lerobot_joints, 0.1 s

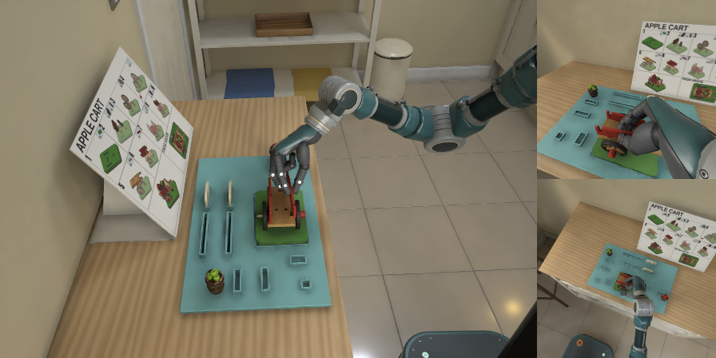R joints 20 28 -8 107 48 -74 31, 565 -133 108, 1 55 -84, 100 -1 1, 1, tips 15 38 124, 24 53 126, 7 54 125, -10 42 57, -22 41 51. Torso joints 749. Base. Camera 599 548 750, 1 -74 -67, -100 0 -2
{"j1.pos": 20.0, "j2.pos": 28.1, "j3.pos": -8.0, "j4.pos": 107.4, "j5.pos": 48.0, "j6.pos": -74.2, "j7.pos": 31.2, "grip.pos": 1, "thumb_x.pos": 15.2, "thumb_y.pos": 37.6, "thumb_z.pos": 124.1, "index_x.pos": 24.1, "index_y.pos": 52.5, "index_z.pos": 125.8, "middle_x.pos": 6.5, "middle_y.pos": 54.5, "middle_z.pos": 124.9, "ring_x.pos": -9.8, "ring_y.pos": 42.2, "ring_z.pos": 56.6, "little_x.pos": -21.9, "little_y.pos": 41.2, "little_z.pos": 51.4, "t1.pos": 749.4, "forward.pos": 0.0, "left.pos": 0.0, "turn_left.pos": 0.0}

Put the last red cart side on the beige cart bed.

{"j1.pos": 19.7, "j2.pos": 27.9, "j3.pos": -8.0, "j4.pos": 107.7, "j5.pos": 47.2, "j6.pos": -74.1, "j7.pos": 32.0, "grip.pos": 0, "thumb_x.pos": 16.1, "thumb_y.pos": 46.2, "thumb_z.pos": 121.1, "index_x.pos": 22.9, "index_y.pos": 47.8, "index_z.pos": 124.2, "middle_x.pos": 6.0, "middle_y.pos": 51.4, "middle_z.pos": 123.5, "ring_x.pos": -9.9, "ring_y.pos": 41.9, "ring_z.pos": 56.5, "little_x.pos": -21.2, "little_y.pos": 40.4, "little_z.pos": 52.1, "t1.pos": 749.4, "forward.pos": 0.1, "left.pos": -0.1, "turn_left.pos": 0.0}
